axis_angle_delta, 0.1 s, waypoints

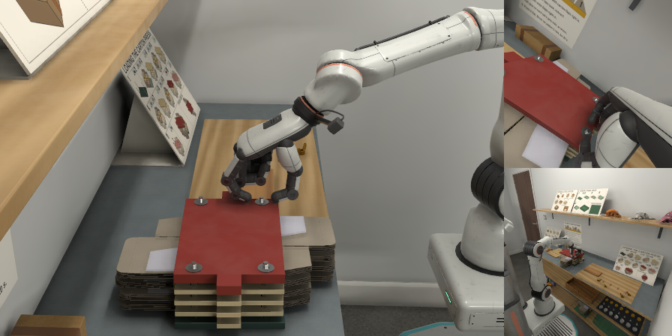R 603 150 115, 4 1 -100, 100 2 4, 21, tips 24 36 154, 24 95 157, 9 62 100, -14 58 89, -31 56 80. Base. Camera 622 1372 759, 0 -91 -42, -100 0 1

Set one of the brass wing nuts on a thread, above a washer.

position: 0.1 0.0 0.0; rotation: -0.65 -0.71 0.26 0.6; gripper: 2.2; thumb: 0.0 -0.1 0.0; index: 0.0 0.2 0.0; middle: 0.0 0.0 0.5; ring: 0.0 -0.1 0.3; little: 0.0 0.0 0.3
base: 0.0 0.1 0.0
